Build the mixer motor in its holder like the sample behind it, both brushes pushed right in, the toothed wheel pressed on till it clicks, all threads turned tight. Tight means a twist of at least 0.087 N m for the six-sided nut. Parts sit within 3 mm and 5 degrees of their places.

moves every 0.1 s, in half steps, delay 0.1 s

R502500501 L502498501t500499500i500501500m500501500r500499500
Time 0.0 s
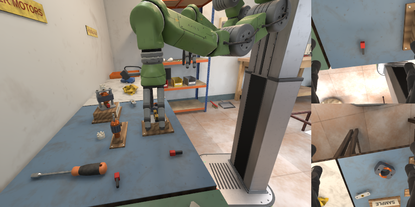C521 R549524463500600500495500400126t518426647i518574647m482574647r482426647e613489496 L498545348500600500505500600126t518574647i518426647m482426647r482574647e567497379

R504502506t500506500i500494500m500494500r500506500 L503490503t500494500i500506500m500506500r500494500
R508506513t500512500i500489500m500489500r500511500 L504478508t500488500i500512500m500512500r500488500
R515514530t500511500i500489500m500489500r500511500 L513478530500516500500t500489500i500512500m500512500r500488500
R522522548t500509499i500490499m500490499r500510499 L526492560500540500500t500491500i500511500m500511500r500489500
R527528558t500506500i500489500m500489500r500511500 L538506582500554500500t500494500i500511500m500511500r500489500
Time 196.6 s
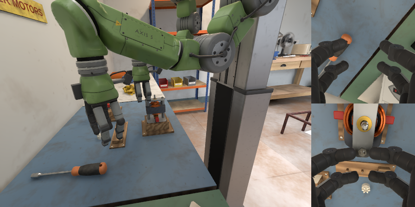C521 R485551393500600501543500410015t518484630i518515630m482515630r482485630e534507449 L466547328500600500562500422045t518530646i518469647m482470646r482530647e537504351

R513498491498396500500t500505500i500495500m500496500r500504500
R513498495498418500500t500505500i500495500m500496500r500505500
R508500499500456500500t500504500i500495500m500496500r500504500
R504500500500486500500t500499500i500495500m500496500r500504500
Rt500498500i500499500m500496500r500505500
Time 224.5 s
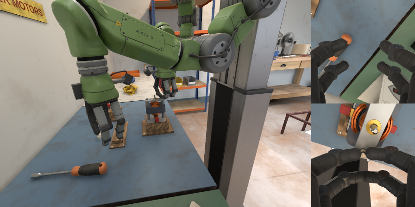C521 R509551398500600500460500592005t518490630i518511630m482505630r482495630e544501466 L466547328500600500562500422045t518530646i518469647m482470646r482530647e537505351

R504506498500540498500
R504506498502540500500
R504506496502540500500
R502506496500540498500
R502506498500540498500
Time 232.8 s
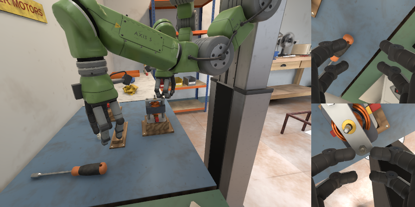C521 R509547395500600500541500591017t518483631i518517631m482516630r482484630e542504462 L464548330500600500562500422045t518530646i518469647m482470646r482530647e535506351

R459476556 L457534568
R447518571 L455536574
R442544579 L453536576
R440550579 L453538576
R441552577 L453538576
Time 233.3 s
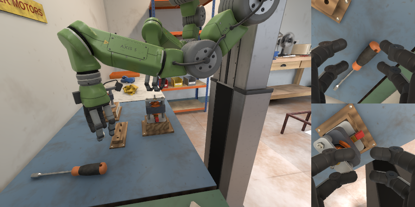C521 R496548412501600500541500591017t518483631i518517631m482516630r482484630e550503464 L452557349500600500562500422045t518530646i518469647m482470646r482530647e527508354

R441552577 L453538576
R441552577 L453536574
R441552577 L453536574
R443550575 L455536572
R445548571 L460532566
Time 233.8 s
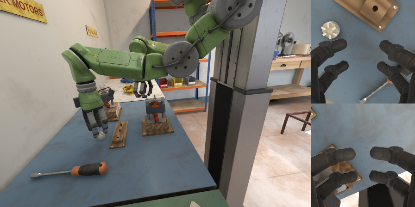C521 R480562433501600499541500591017t518483631i518517631m482516630r482484630e551506457 L439568369501600500562500422045t518530646i518469647m482470646r482530647e514507359

R459536556 L469524549
R473524536 L481514532
R488512517 L493506515
R497504506
hold
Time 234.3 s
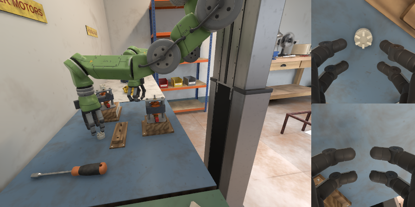C521 R471569444500600500541500591017t518483631i518517631m482516630r482484630e548508454 L433573379500600500562500422045t518530646i518469647m482470646r482530647e508505363

hold
hold
hold
hold
R500498498 L500500498
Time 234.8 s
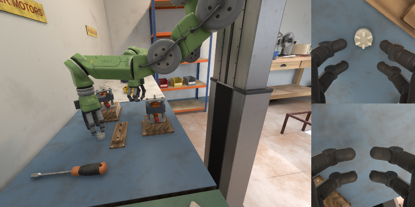C521 R471569444500600500541500591017t518483631i518517631m482516630r482484630e548508454 L433573379500600500562500422045t518530646i518469647m482470646r482530647e508505363

hold
hold
L500512496
L500526496500498500500
L500536496
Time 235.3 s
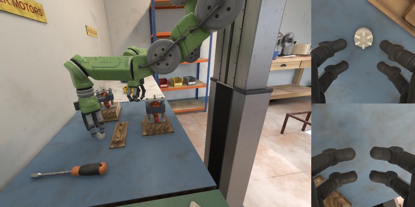C521 R471569443500600500541500591017t518483631i518517631m482516630r482484630e547508454 L432576378500600500562500422045t518530646i518469647m482470646r482530647e507505363

L500538498t500498500i500503500m500503500r500497500
L502532498t500496500i500505500m500505500r500495500
L502520500t500496500i500506500
L502508500t500496500i500506500m500505500r500495500
L502502500t500496500i500506500m500505500r500495500
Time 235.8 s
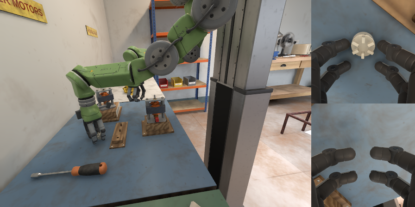C521 R471569443500600500541500591017t518483631i518517631m482516630r482484630e547508454 L432583378500600500563500422035t518526646i518475647m482475646r482525646e506506363

Lt500496500i500505500m500505500r500495500
Lt500496500i500506500m500505500r500495500
Lt500496500i500506500m500505500r500495500
Lt500501500i500501500m500505500r500495500
Lm500505500r500495500
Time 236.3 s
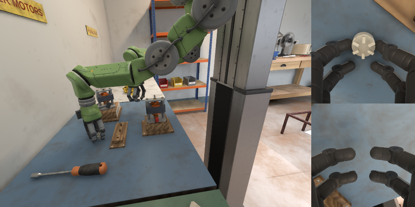C521 R471569444500600500541500591017t518483631i518517631m482516630r482484630e547508454 L432583378500600501563501422028t518522647i518478647m482482646r482518647e506506363

L504502496498500500500m500505500r500495500
Lm500505500r500495500
Lm500505500r500495500
Lm500505500r500495500
Lm500505500r500495500
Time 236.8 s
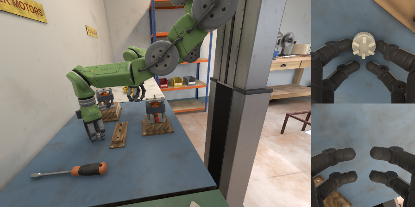C521 R471569444500600500541500591017t518483631i518517631m482516630r482484630e547508454 L432583378500600500563500422030t518524646i518478647m482489647r482511647e506506363

Lm500505500r500495500
Lm500505500r500495500
Lt500496499i500506498m500505498r500495498
Lt500489497i500517495m500514493r500486493
Lt500482494i500526490m500523487r500477487
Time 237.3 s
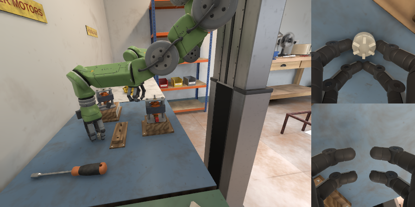C521 R471569443500600500541500591017t518483631i518517631m482516630r482484630e547508454 L432583378500600500563500422026t518522646i518480646m482494646r482506646e506506363

Lt500482493i500527489m500524486r500476486
L502498500t500481493m500524486r500476486
L502486500
L506470501
L520450504
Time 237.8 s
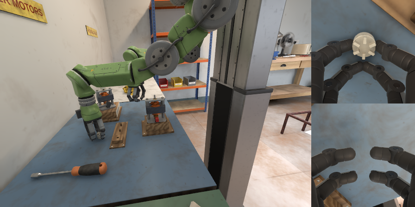C521 R471569443500600500541500591017t518483631i518517631m482516630r482484630e547508454 L432580378500600500563500422024t518521646i518481646m482495646r482505646e507506363

L539434508e539512496
L561432512500502500500
L577436515
L585440516500502498500
L585442516
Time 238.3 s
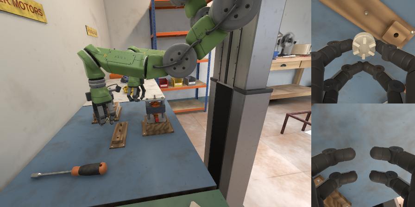C521 R471569443500600500541500591017t518483631i518517631m482516630r482484630e547509454 L449563382499600500562501421024t518521646i518481646m482495646r482505646e523508361

L583442516500502498500
L583442516500504498500
L583442518
L583440518
L585440516500502498500
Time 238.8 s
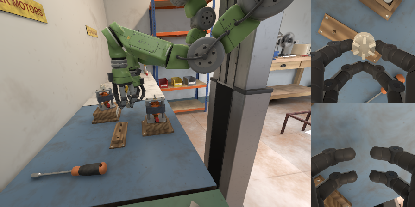C521 R471569443500600500541500591017t518483631i518517631m482516630r482484630e547509454 L470547386499600500560501420024t518521646i518481646m482495646r482505646e540504357

L585442516
L581448516500502496500
L573460515500502496500
L549488511
L524514504
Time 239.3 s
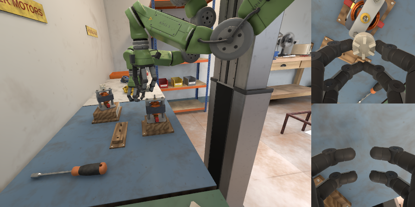C521 R471569443500600500541500591017t518483631i518517631m482516630r482484630e547509454 L489536390499600500559501419024t518521646i518481646m482495646r482505646e552497351

L506516503
hold
hold
L502500500
L504502500
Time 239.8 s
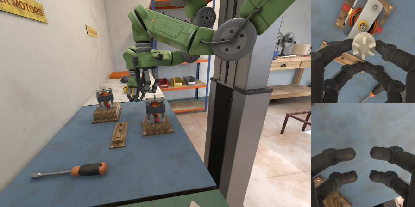C521 R471569443500600500541500591017t518483631i518517631m482516630r482484630e547509454 L490539390500600500559500419024t518521646i518481646m482495646r482505646e552497351

L510504505
L515508509
L517512512500498500500
L515516511
L509516507500498500500
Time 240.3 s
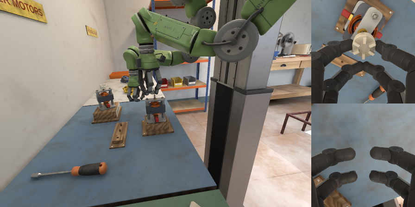C521 R471569443500600500541500591017t518483631i518517631m482516630r482484630e547509454 L493541392500600500559500420024t518521646i518481646m482495646r482505646e554498349

L504516504
L502516502
L500514500
L500510498
hold
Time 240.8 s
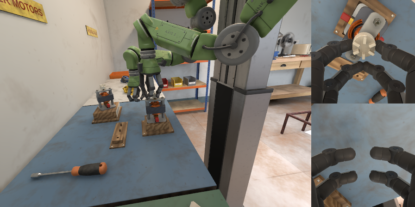C521 R471569443500600500541500591017t518483631i518517631m482516630r482484630e547509454 L493545393500600500560500420024t518521646i518481646m482495646r482505646e554500349

hold
Lt500486495i500520492m500518490r500482490
L502500500t500495498i500507498m500506497r500493497
Lt500501500i500499500m500499500r500501500
Lt500501500i500499500m500499500r500501500
Lt500502500i500499500m500499500r500502500
Lt500502500i500498500m500498500r500502500
Lt500506500i500495500m500493500r500507500
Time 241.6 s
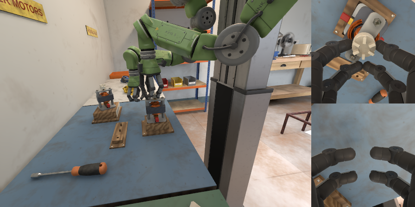C521 R471569443500600500541500591017t518483631i518517631m482516630r482484630e547509454 L493545393500600500560500420030t518524646i518478647m482492646r482508646e554500349

Lt500509500i500491500m500483500r500517500
Lt500506500i500493500m500482500r500518500
Lt501501500i500497500
Lt501498500i500501500m500493500
L502498500t500497500
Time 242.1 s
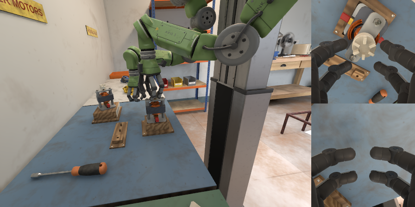C521 R471569443500600500541500591017t518483631i518517631m482516630r482484630e547509454 L493545393500600500560500420043t519530646i518471647m482474646r482526646e554500349

L502494500t500498500
L502490498
L500488498t500498500i500503500m500502500r500498500
L500484498t500496500i500505500m500504500r500496500
L502480500t500496500i500505500m500504500
